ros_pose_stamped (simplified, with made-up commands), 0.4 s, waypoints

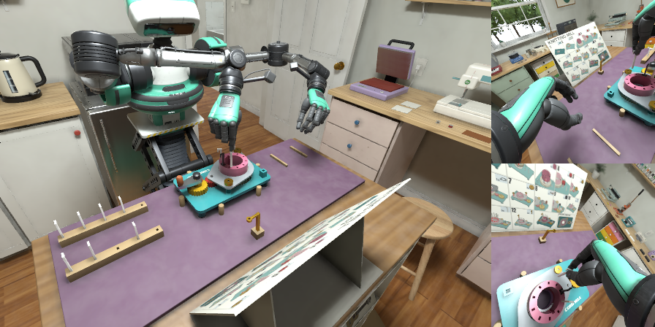R 509 -29 195, 5 0 -100, 66 -75 4, 0, tips 15 38 125, 16 53 126, 6 45 64, -10 42 57, -22 41 52. L 519 253 177, 1 -47 -88, -88 41 -23, 31, tips 15 -24 124, 23 -69 125, 6 -70 125, -10 -40 66, -22 -39 60. Base. Camera 1005 -380 558, -64 52 -57, 61 79 4
right_pose: {position: {x: 0.5095, y: -0.0286, z: 0.1945}, orientation: {x: 0.935, y: 0.354, z: 0.023, w: 0.010}}
right_gripper: {position: 0.0000}
right_thumb: {thumb_x: 0.0148, thumb_y: 0.0384, thumb_z: 0.1247}
right_index: {index_x: 0.0164, index_y: 0.0525, index_z: 0.1259}
right_middle: {middle_x: 0.0061, middle_y: 0.0447, middle_z: 0.0643}
right_ring: {ring_x: -0.0100, ring_y: 0.0418, ring_z: 0.0574}
right_little: {little_x: -0.0217, little_y: 0.0408, little_z: 0.0521}
left_pose: {position: {x: 0.5188, y: 0.2531, z: 0.1767}, orientation: {x: 0.500, y: -0.831, z: 0.209, w: 0.122}}
left_gripper: {position: 0.0306}
left_thumb: {thumb_x: 0.0151, thumb_y: -0.0240, thumb_z: 0.1243}
left_index: {index_x: 0.0234, index_y: -0.0695, index_z: 0.1251}
left_middle: {middle_x: 0.0060, middle_y: -0.0697, middle_z: 0.1251}
left_ring: {ring_x: -0.0102, ring_y: -0.0400, ring_z: 0.0659}
left_little: {little_x: -0.0216, little_y: -0.0386, little_z: 0.0596}
base: {forward: 0.0000, left: 0.0000, turn_left: 0.000}

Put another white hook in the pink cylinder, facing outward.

right_pose: {position: {x: 0.5052, y: 0.0153, z: 0.1963}, orientation: {x: 0.989, y: 0.143, z: 0.020, w: 0.020}}
right_thumb: {thumb_x: 0.0165, thumb_y: 0.0480, thumb_z: 0.1218}
right_index: {index_x: 0.0183, index_y: 0.0429, index_z: 0.1223}
right_middle: {middle_x: 0.0061, middle_y: 0.0443, middle_z: 0.0645}
right_ring: {ring_x: -0.0105, ring_y: 0.0413, ring_z: 0.0578}
right_little: {little_x: -0.0213, little_y: 0.0409, little_z: 0.0520}
left_pose: {position: {x: 0.5188, y: 0.2531, z: 0.1773}, orientation: {x: 0.500, y: -0.831, z: 0.210, w: 0.122}}
left_thumb: {thumb_x: 0.0153, thumb_y: -0.0241, thumb_z: 0.1243}
left_middle: {middle_x: 0.0062, middle_y: -0.0703, middle_z: 0.1251}
left_ring: {ring_x: -0.0103, ring_y: -0.0399, ring_z: 0.0659}
left_little: {little_x: -0.0213, little_y: -0.0386, little_z: 0.0597}
